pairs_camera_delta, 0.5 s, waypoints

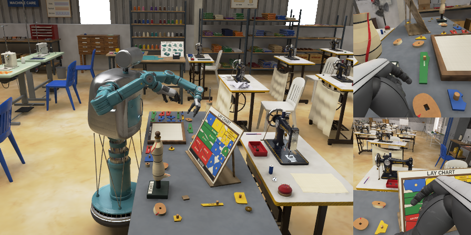R -23 -95 1841, 18 59 79, 95 10 -30, 41, tips 15 8 125, 15 85 126, 6 43 74. L 117 -28 2501, -52 85 2, -44 -29 85, 57, tips 15 3 124, 15 -96 125, 7 -44 74. Base. Camera 854, 1 -94 -33

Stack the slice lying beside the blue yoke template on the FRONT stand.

R: position x=+0 y=+0 z=+0 thumb thumb_x=+0 thumb_y=+0 thumb_z=+0 index index_x=+0 index_y=+0 index_z=+0 middle middle_x=+0 middle_y=+0 middle_z=+0 | L: position x=-17 y=+34 z=+2 rotation rx=+0.0 ry=-0.1 rz=+0.0 grip=-1 thumb thumb_x=+0 thumb_y=+0 thumb_z=+0 index index_x=+0 index_y=+0 index_z=+0 middle middle_x=+0 middle_y=+0 middle_z=+0 | base forward=+0 left=+0 turn_left=+0.0
